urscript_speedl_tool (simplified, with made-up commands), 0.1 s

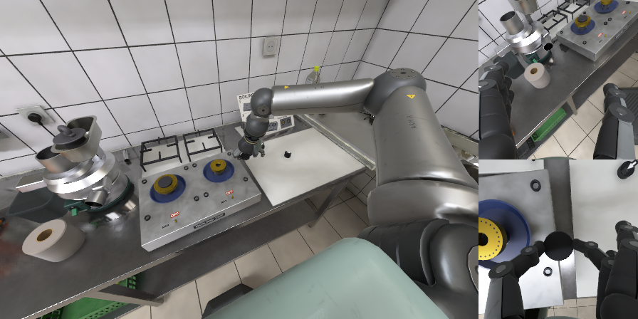R 28 494 517, -12 93 36, 92 -3 40, 35, tips 0 -27 144, 23 83 143, 0 26 146, -23 78 145. L -528 313 -64, 13 51 85, 90 30 -32, 126, tips 0 76 145, 23 -74 147, 0 -74 147, -23 -74 147. Base. Head -24 45. Camera 1472, 0 71 71, 100 0 0

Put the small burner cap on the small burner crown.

right: speedl(in_tool([0.060, -0.222, -0.034, 0.18, 0.01, -0.51]), a=5)
right: rq_move(214)
right: set_thumb([0.000, 0.000, 0.000])
right: set_index([0.000, 0.000, 0.000])
right: set_middle([0.000, 0.000, 0.000])
right: set_ring([0.000, 0.000, 0.000])
left: speedl(in_tool([0.000, 0.000, 0.000, 0.00, 0.00, 0.00]), a=5)
left: rq_move(0)
left: set_thumb([0.000, 0.000, 0.000])
left: set_index([0.000, 0.000, 0.000])
left: set_middle([0.000, 0.000, 0.000])
left: set_ring([0.000, 0.000, 0.000])
set_base([0.000, 0.000, 0.00])
set_head([0.00, 0.00])
